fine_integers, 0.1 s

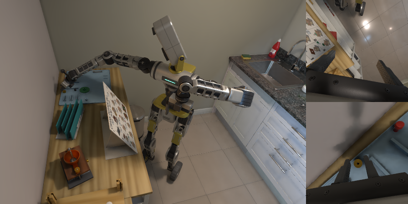R 314 -814 49, 13 -60 -79, -98 -22 0, 35. L 365 172 343, 0 0 -100, 0 100 0, 110. Base. Camera 1064 370 1047, -68 -34 -66, -51 86 8
31413,-81447,4864,20588,-16512,7005,3541,36535,17201,34336,-13,31400,-9,11000,0,0,0

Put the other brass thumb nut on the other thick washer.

31493,-81388,4763,20573,-16535,7032,3541,36507,17225,34335,-12,31401,-6,11000,-1,4,3
